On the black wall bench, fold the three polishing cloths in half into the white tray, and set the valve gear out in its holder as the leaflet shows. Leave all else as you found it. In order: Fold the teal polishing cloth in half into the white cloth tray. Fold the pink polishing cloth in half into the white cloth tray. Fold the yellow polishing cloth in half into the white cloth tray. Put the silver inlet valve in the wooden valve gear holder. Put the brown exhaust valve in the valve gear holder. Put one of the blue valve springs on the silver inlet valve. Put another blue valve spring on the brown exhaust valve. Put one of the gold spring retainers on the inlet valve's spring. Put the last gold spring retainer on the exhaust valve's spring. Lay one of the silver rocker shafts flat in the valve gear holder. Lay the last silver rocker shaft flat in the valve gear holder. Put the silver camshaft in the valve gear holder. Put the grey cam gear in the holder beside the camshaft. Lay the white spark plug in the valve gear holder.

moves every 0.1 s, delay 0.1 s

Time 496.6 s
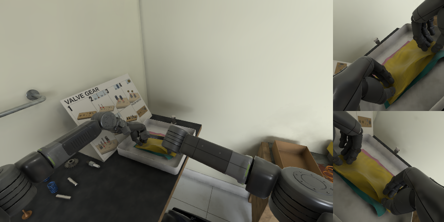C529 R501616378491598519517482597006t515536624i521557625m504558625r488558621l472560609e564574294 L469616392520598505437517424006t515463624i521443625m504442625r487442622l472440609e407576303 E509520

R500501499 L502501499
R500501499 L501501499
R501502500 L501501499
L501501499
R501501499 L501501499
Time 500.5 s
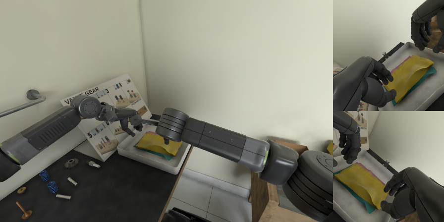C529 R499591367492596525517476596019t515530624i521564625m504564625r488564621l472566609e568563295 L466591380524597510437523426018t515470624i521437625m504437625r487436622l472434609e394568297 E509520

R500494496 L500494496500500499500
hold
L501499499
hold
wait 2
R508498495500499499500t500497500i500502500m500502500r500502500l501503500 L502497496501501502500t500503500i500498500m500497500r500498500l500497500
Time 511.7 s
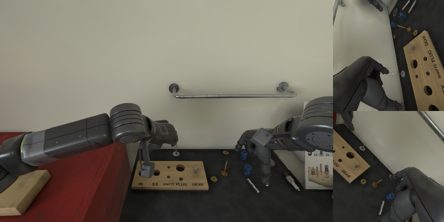C529 R556584329500600500482500598071t515488623i515606624m507543574r490540567l479539560e621559259 L494588351481586548407500464048t515497626i515413628m506457572r490460565l479461558e404559305 E509520

L510503507502501500500i500493497
L510504508t500498499i500501498m500500501
L511503507501501501500
L510503507501501501500t500497499i500501499
L510503507502502500500t500495500i500503500
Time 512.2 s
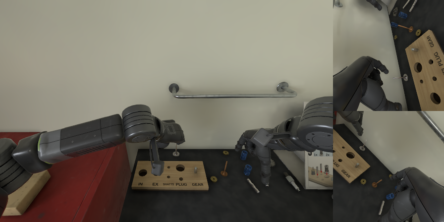C529 R556584329500600500482500598071t515488623i515606624m507543574r490540567l479539560e621559259 L499590355481584550406500465049t515498624i515410626m506457574r490460566l479461559e409561307 E509520

L510503508502502500500t500494500i500504500
L510503507t500494500i500505500
L510503507502501500500t500495500i500504500
L510503507502501500500t500495500i500504500
L509503508t500495500i500505500
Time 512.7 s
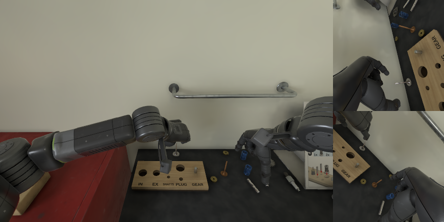C529 R556584329500600500482500598071t515488623i515606624m507543574r490540567l479539560e621559259 L504592359482583553405500467039t515490624i515415626m506457574r490460566l479461559e414562309 E509520

L508504508501501501500
L507505508t500497500i500505500
L506505508501501500500t500497500i500505500
L504506509t500497500i500505500
L502507509t500497500i500505500
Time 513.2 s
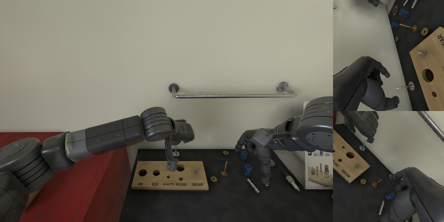C529 R556584329500600500482500598071t515488623i515606624m507543574r490540567l479539560e621559259 L508595364482582554405500469030t515484624i515423626m506457574r490460566l479461559e419563311 E509520

L501507510t500496500i500505500
L500507510t500496500i500505500
L500507510t500496500i500505500
L500508510t500494500i500506500
L500508510t500496500
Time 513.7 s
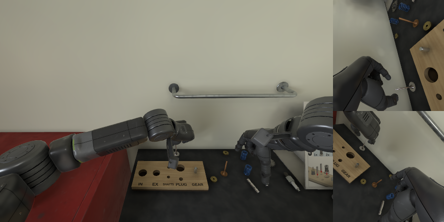C529 R556584329500600500482500598071t515488623i515606624m507543574r490540567l479539560e621559259 L509599369482582554405500469021t515479624i516430626m506457574r490460566l479461559e421565311 E509520

L500508510t500496500i500505500
L500505508t500496500e503500501
L499504506t500496500
Lt500498500
L499500500t500495499i500506498m500500499r500500499l500500499
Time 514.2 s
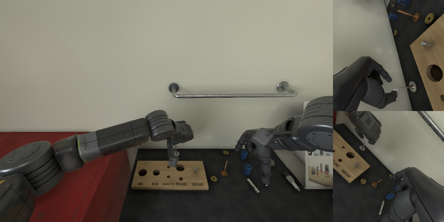C529 R556584329500600500482500598071t515488623i515606624m507543574r490540567l479539560e621559259 L510602374482582554405500469011t515473624i516436626m506457574r490460566l479461559e423566311 E509520

Lt500498500i499500500m500499500r499500500l501500500
Lm500499500r500500501
Lm500500501r500500501l500500501
Li500499500
hold
L498499499
hold
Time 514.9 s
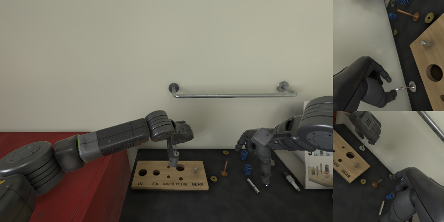C529 R556584329500600500482500598071t515488623i515606624m507543574r490540567l479539560e621559259 L510603374482582554405500469009t515471624i515436625m506456575r490460567l478461560e423566311 E509520

hold
hold
L498500501
L498503503t500499500i500501500r500500499
L497506505
L497508505
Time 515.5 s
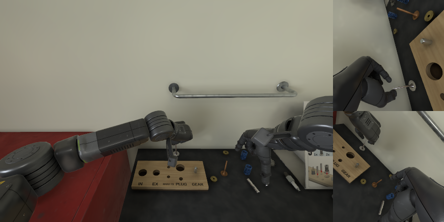C529 R556584329500600500482500598071t515488623i515606624m507543574r490540567l479539560e621559259 L509604375482582554405500469009t515470624i515437625m506456575r490460566l478461560e423567311 E509520

L497509506t500499500
L497510506t499500500i500501500
L497508505t500499500
L498505503
L498501501501500500500
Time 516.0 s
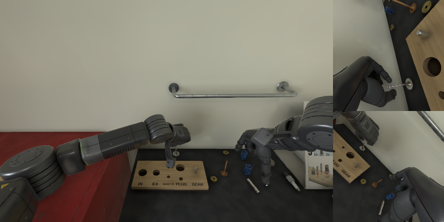C529 R556584328500600500482500598071t515488623i515606624m507543574r490540567l479539560e621559259 L508608378482582554405500469007t515469624i515438626m506456575r490460566l478461560e423569311 E509520

L499500500
hold
hold
Lt500496500i501505500
hold
Lt500496500i501506500
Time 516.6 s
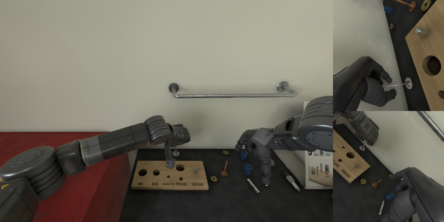C529 R556584329500600500482500598071t515488623i515606624m507543574r490540567l479539560e621559259 L508609378482582555405500469005t515468624i516439626m506456575r490460566l478461560e423570311 E509520

Lt500496500i500505500
Lt500496500i500505500
Lt500496500i501505499
Lt500499500i500503499
Lt500493497i501508497m500500498r500500499l501500499
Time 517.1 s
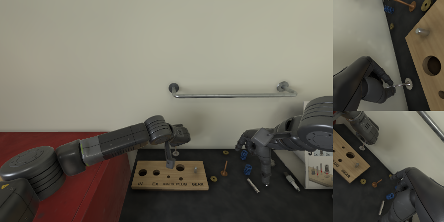C529 R556584329500600500482500598071t515488623i515606624m507543574r490540567l479539560e621559259 L508609378482582555405500469000t515463625i516446626m506456575r490460566l478461560e423570311 E509520

Lt501486495i502514495m500500497r500500497l501500497
Lt502483493i503517493m500500497
Lm500500497r500500497l501500497
Lt502483494m500500497r500500497l501500497
Lt502487495i503513494m500500497
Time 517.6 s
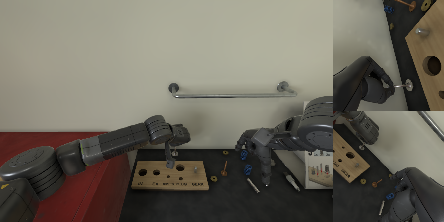C529 R556584329500600500482500598071t515488623i515606624m507543574r490540567l479539560e621559259 L508609378482582555405500469000t515459623i517451624m506456571r490460563l479461557e423570311 E509520

Lt502487495m500500497r500500497l500500498
Li502514494m500500497r500499497l500500498
Lm500500497l500499498
Lm500500497r500499498l500499498
hold
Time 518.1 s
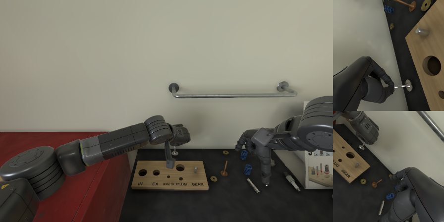C529 R556584329500600500482500598071t515488623i515606624m507543574r490540567l479539560e621559259 L508609378482582555405500469000t514459623i517450625m506456566r490460558l479461553e423570311 E509520

Lt502492497i501508496m500500501r500500501l500500501
Lt502503500i500496500m500500506r500501504l500501504
Lt501510501i499488501m500501508r500500508l500501507
Lt501511501i499488501m500500504
Lt500508501m500500502
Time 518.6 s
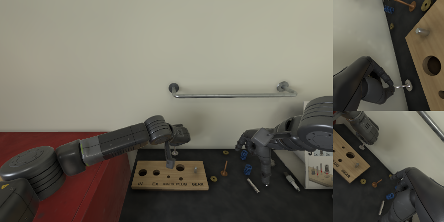C529 R556584329500600500482500598071t515488623i515606624m507543574r490540567l479539560e621559259 L508609378482582555405500469000t515462623i517445625m506457570r491460562l478461556e423570311 E509520

Lt500503500i499496500m500500502
Lm500500502
Lm500500502
hold
hold
Lt500499500
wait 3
L498499500
L497499500499501500500
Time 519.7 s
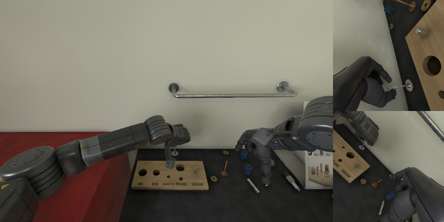C529 R556584329500600500482500598071t515488623i515606624m507543574r490540567l479539560e621559259 L508609378482582555405500469007t515469624i515436625m506457574r490459566l478461559e423570311 E509520

L496500501
L497499500
hold
hold
hold
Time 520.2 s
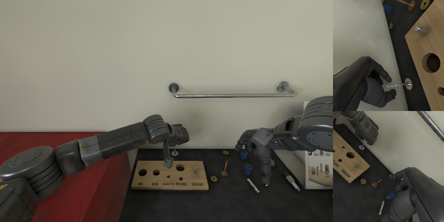C529 R556584329500600500482500598071t515488623i515606624m507543574r490540567l479539560e621559259 L507609378483582554405500470007t515469624i515436625m506457574r490459566l478461559e422570311 E509520

Li500502500
Lt500497500i500504500
Li500504500
Li501504500
Lt500497500i501504500
Li500503500
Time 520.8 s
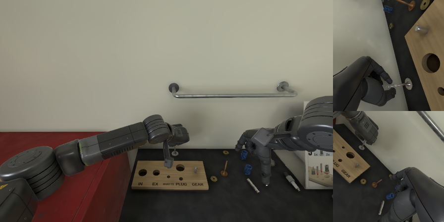C529 R556584329500600500482500598071t515488623i515606624m507543574r490540567l479539560e621559259 L507609378483582554405500470002t515466624i516441626m506457574r490459566l478461559e422570311 E509520

Lt500497501
Lt500501500
Lt500496499i501506498m500500498r500500499l501500499
Lt500498500i500501500m499500500r500500501l501500500
Lt500497499i500503499r499500500
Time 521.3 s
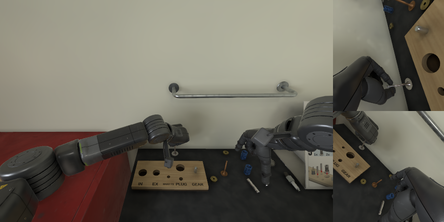C529 R556584329500600500482500598071t515488623i515606624m507543574r490540567l479539560e621559259 L507609378483582554405500470000t515463624i516445625m506457573r490459565l479461559e422570311 E509520

Lt501495499i501504499m500500498r500500498l500500498
Li501505498m501500497r500500497
Lt500496499i501505498m501500497r500500497l500500497
Lm500500497r500500497l500500498
Lm500500497r500500497l500499498
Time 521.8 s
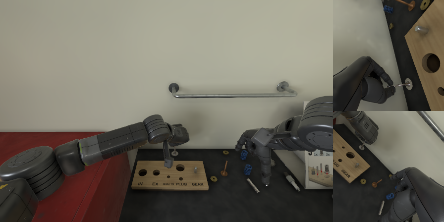C529 R556584329500600500482500598071t515488623i515606624m507543574r490540567l479539560e621559259 L507609378483582554405500470000t515462624i517446625m507457571r490459562l479461556e422570311 E509520

Lt500495499m500500497l500499498
hold
Lm500499498r500499499
hold
L499497499
L499493499
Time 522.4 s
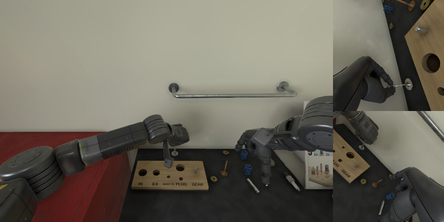C529 R556584329500600500482500598071t515488623i515606624m507543574r490540567l479539560e621559259 L507609378483582554405500470000t515462624i517446625m507456567r490459559l478460554e422570311 E509520

L499487498
L499481497
L498480495
L495483493
L491489490
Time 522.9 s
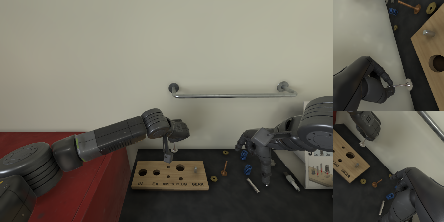C529 R556584328500600500482500598071t515488623i515606624m507543574r490540567l479539560e621559259 L506602377483582554405500470000t515462624i517446625m507455567r490459559l478460554e422567311 E509520

L486494488
L484498486
L483499485t501495498i500504499e481497493
L483498485
L483498485
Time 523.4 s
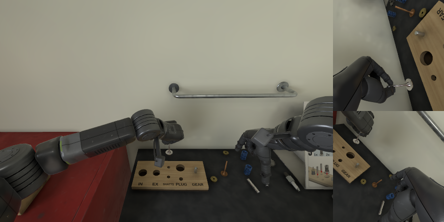C529 R556584329500600500482500598071t515488623i515606624m507543574r490540567l479539560e621559259 L500601371483582554405500470000t515461624i516445625m507455567r490459559l478460554e414566309 E509520

L483500485
L483499486t501497499
L483498486i500504499
L483498485m500501501
L483499485r500500501
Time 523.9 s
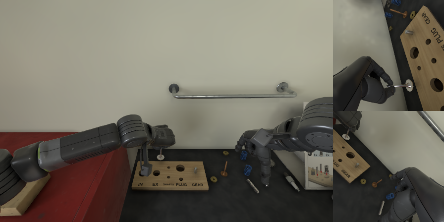C529 R556584329500600500482500598071t515488623i515606624m507543574r490540567l479539560e621559259 L491601365483582554405500470000t516462624i516445625m507456566r490459559l478460554e405566305 E509520

L484499485l500500501
L484499485
L484499485
L483499485
L483500485
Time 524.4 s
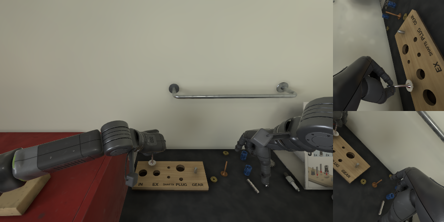C528 R556584329500600500482500598071t515488623i515606624m507543574r490540567l479539560e621559259 L484601358483582555405500470000t516462624i516446625m507457567r490459560l478460555e396566300 E509520

L484501485
L485503485
L487503487
L489503490
L493501493
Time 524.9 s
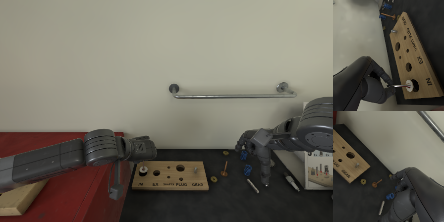C528 R556584329500600500482500598071t515488623i515606624m507543574r490540567l479539560e621559259 L476602351483582554405500470000t516462624i516446625m507457567r490459560l478460555e389566294 E509520

L497500496
Lt500497499i500503499m500500501
hold
hold
L501499499
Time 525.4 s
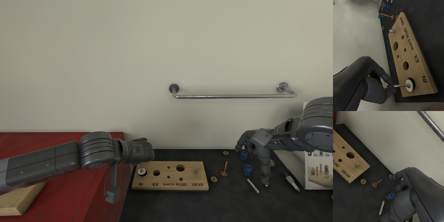C528 R556584329500600500482500598071t515488623i515606624m507543574r490540567l479539560e621559259 L475603350483582554405500470000t515462624i516445625m507457568r490459560l478460555e387567292 E509520

L501500500
L502501500
L502501500
L502500499
hold
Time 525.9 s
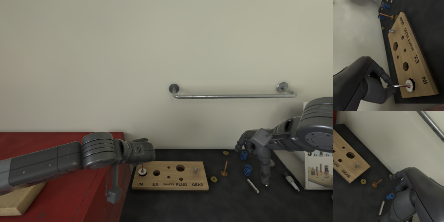C528 R556584329500600500482500598071t515488623i515606624m507543574r490540567l479539560e621559259 L476603351483582554405500470000t515462624i516445625m507457568r490459560l478460555e387567292 E509520

hold
hold
hold
hold
L501499499
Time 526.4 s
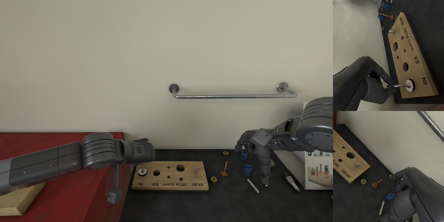C528 R556584329500600500482500598071t515488623i515606624m507543574r490540567l479539560e621559259 L476603351483582554405500470000t515462624i516445625m507457568r490459560l478460555e387567293 E509520

hold
hold
hold
hold
L500501499
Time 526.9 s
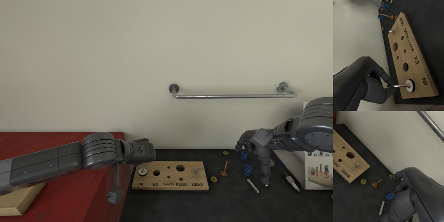C528 R556584329500600500482500598071t515488623i515606624m507543574r490540567l479539560e621559259 L476603350483582554405500470000t515462624i516445625m507457568r490459560l478460555e388567293 E509520

L499502499
L499503499
L499503499
L500503499
L500503499
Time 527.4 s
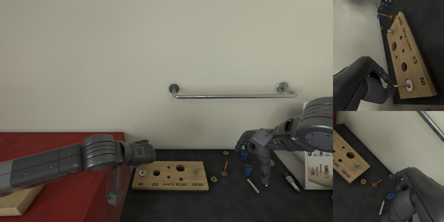C528 R556584329500600500482500598071t515488623i515606624m507543574r490540567l479539560e621559259 L476605350483582554405500470000t515462624i516445625m507457568r490459560l478460555e387568293 E509520

L500503499
L500503499
L500502499
L500502499
L500502499
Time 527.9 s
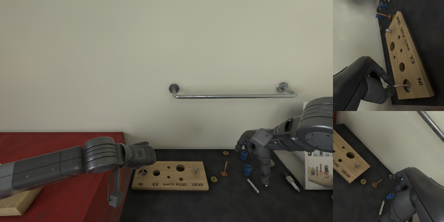C528 R556584329500600500482500598071t515488623i515606624m507543574r490540567l479539560e621559259 L476607350483582554405500470000t515462624i516445625m507457568r490459560l478460555e387569292 E509520

L499503499
L499503499
L499503499
L500501499
Lt500502501i500497501m500500506r500501506l501501505
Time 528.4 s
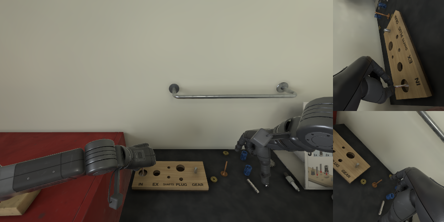C528 R556584329500600500482500598071t515488623i515606624m507543574r490540567l479539560e621559259 L476609350483582554405500470000t515460623i516447625m507457568r490459560l478460555e387569292 E509520

hold
Ll501501503
Ll500500501
hold
Lt500503500i499496500
Lt500508500i499491499
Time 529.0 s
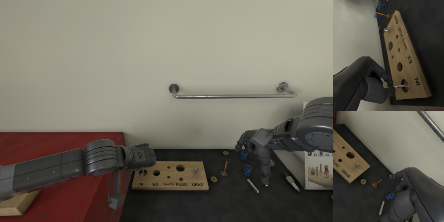C528 R556584329500600500482500598071t515488623i515606624m507543574r490540567l479539560e621559259 L476609350483582554405500470000t515462624i516444626m507457574r490460566l479461560e387570292 E509520

hold
Li499495500
hold
hold
hold
hold
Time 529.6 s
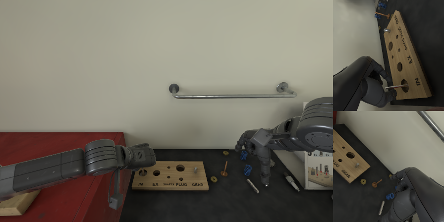C528 R556584329500600500482500598071t515488623i515606624m507543574r490540567l479539560e621559259 L476608350483582554405500470009t515470624i515436626m507456574r490460566l479461560e387570292 E509520

R500499500500499499500t500504501i500496501 L500497498
R499500501501498498500t500511503i500494502r500500499 L501494496
R498500502501497497500t501528503i500478504m500500498r500500497l500500498 L502490493
R498501503502496497500t500506500i499493500m500501500r500500499l500499500 L502488492
R498501504502495496500i500499499r500500501l500500501 L502487491
R498501504502495496500t500498500i500500499m499500500r500500501l500500501 L502487491
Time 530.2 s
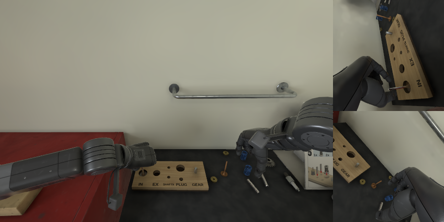C528 R556585330504600502478499597047t515505626i515591627m507544574r490540565l479539559e621559260 L476605348483582554405500470009t515470624i515436626m507456574r490460566l479461560e387569292 E509520

R498501504502495496500t501521499i501478500m500500497r500501498l500501498 L501487492
R498502505502495496500t500503500i500497500m500500501r500501500l501500500 L500488493
R497503506501495496500t500495499r500500501l500500501 L498489493500501500500
R495503507501495496500t500496499i500504499m500500502 L496489494500502500500
R494503507502495496500t500498499i500501499 L493489495500502500500
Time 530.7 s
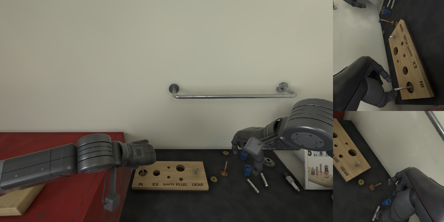C528 R555586334511599505469499595045t515506625i515588626m506544574r490540566l479539560e619560263 L476600345483582555404500471009t515470624i515436626m507456574r490460566l479461560e387566292 E509520

R494503508502495496500i500501500 L492490495500502500500
R494504508502495496500t500502500i500499500 L492491495500502500500
R494504508502495496500t500504500i500497500 L492490495500502500500
R494504508502495496500t500506500i500495500m500500499r500500499l501500499 L492490495500503500500
R494503509502495496500t501519499i501483499m500500497r500500497l501500497 L492490495
